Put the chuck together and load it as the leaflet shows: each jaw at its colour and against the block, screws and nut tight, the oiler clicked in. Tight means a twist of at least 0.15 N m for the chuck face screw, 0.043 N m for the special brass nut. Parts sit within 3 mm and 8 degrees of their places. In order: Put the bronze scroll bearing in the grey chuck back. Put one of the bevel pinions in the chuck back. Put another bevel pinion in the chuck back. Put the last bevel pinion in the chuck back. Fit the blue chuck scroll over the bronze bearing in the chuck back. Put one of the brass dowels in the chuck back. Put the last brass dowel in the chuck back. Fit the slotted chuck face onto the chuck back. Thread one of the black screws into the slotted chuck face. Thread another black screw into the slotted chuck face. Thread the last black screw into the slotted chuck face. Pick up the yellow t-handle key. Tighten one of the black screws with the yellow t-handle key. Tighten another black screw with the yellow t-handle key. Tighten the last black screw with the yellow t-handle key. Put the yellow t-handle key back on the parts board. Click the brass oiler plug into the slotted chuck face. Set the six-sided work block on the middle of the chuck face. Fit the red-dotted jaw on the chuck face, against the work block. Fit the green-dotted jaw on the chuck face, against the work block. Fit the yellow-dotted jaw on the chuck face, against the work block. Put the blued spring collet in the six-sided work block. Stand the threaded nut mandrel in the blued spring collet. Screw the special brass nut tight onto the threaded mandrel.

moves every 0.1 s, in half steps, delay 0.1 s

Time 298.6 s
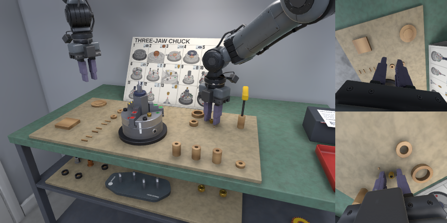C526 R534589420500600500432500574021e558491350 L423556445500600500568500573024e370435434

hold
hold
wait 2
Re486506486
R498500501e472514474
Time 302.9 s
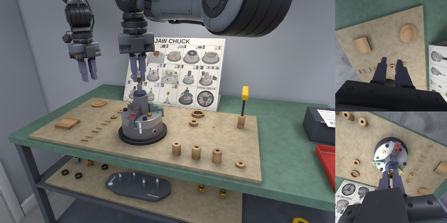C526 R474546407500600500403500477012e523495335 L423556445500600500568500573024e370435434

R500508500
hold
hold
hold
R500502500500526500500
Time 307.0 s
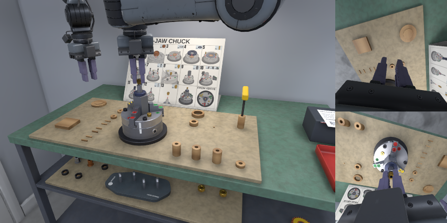C526 R474547407500600500401500490012e531493350 L423556445500600500568500573024e370435434

hold
hold
hold
hold
hold
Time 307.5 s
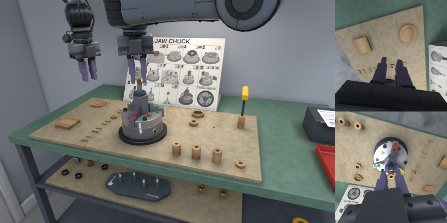C526 R474547407500600500401500490022e531493350 L423556445500600500568500573024e370435434

R500500500500494500500
R500500500500458500500
R500500500500418500500
R501500497500398500500
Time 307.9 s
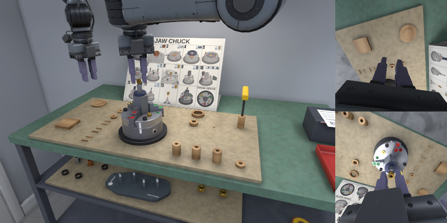C526 R474547407500600500405500468022e531494349 L423556445500600500568500573024e370435434

R500500500500390500500
R500500500500386500500
R500500500501386502500
R500500500498386501500
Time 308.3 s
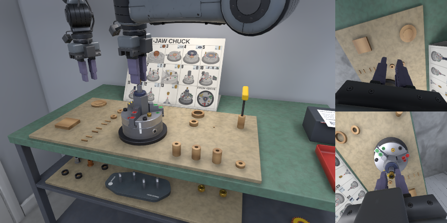C526 R474547407500600500472500404022e532495342 L423556445500600500568500573024e370435434

R500500500500386500500
R500500500501388502500
R502500499500388500500
R500500500500386500500
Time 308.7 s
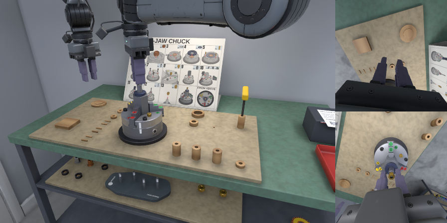C526 R474547407500600500556500417022e532496338 L423556445500600500568500573024e370435434

R498500501500386500500
R500500500500386500500
R500500500500386500500
R500500500500388500500
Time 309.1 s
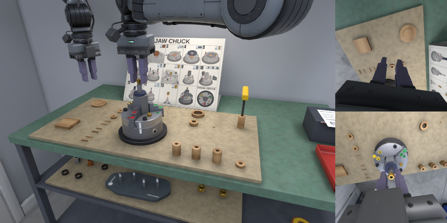C526 R474547407500600500599500490022e530496335 L423556445500600500568500573024e370435434

R498500501500388500500
R500500500500386500500
R500500500500386500500
R500500500499386498500
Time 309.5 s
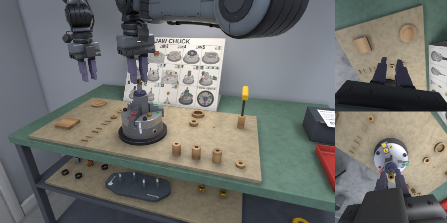C526 R474547407500600501579500562022e528496334 L423556445500600500568500573024e370435434

R500500500499386498500
R500500500498386501500
R500500500498388501500
R500502500500388500500
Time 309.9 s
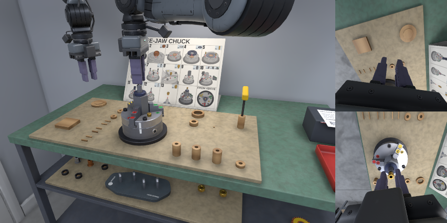C526 R474547407500600500492500600022e522495335 L423556445500600500568500573024e370435434

R500500500500386500500
R500500500500386500500
R500500500500386500500e491498505
R500500500500386500500e502500499
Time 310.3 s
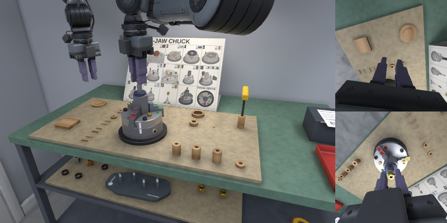C526 R474547407500600500418500558022e518494337 L423556445500600500568500573024e370435434

R500500500500386500500e502500499
R500500500500386500500e500500500
R500500500500386500500e500500500
R500500500500386500500e502500499
